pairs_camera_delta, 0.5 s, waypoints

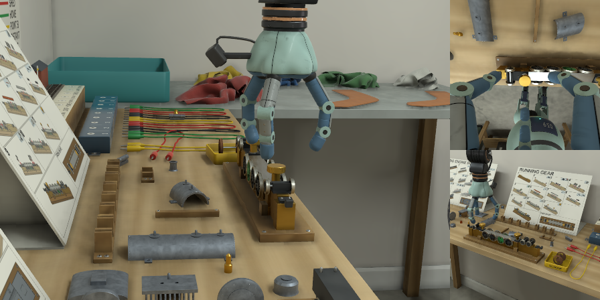R 73 -13 878, -3 97 23, 35 -20 91, 88, tips 0 -53 146, 45 26 146, -45 26 147. Base. Camera 304, 3 -97 -23

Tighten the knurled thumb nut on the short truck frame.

position x=+35 y=-86 z=+7 rotation rx=+0.0 ry=+0.0 rz=-0.1 grip=+12 thumb thumb_x=+0 thumb_y=-5 thumb_z=+0 index index_x=+5 index_y=+3 index_z=+0 middle middle_x=-6 middle_y=+3 middle_z=+0
